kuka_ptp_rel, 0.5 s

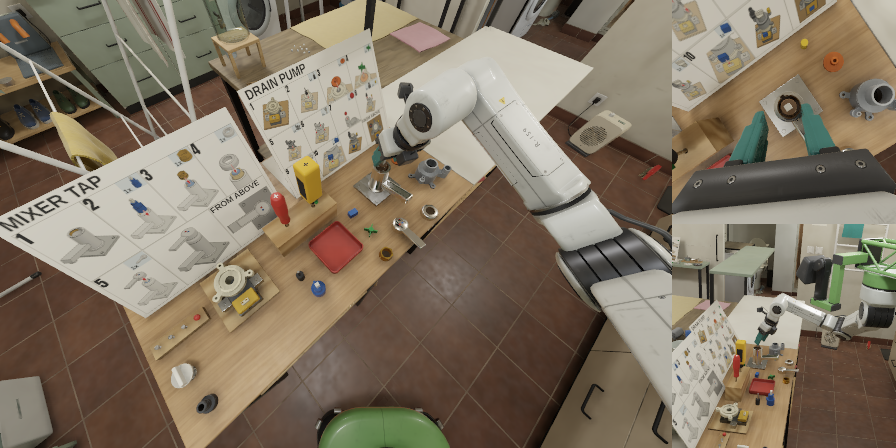R joints 42 55 -69 93 -134 85 19, 910 68 148, 40 13 -91, 30 -95 0, 44. Torso joints 552. Base. Head 0 63. Camera 506 195 573, 45 0 -89, 0 -100 0

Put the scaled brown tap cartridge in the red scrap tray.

PTP_REL {A1 -0.91, A2 -2.63, A3 -0.66, A4 -0.49, A5 -8.92, A6 -3.44, A7 9.61}
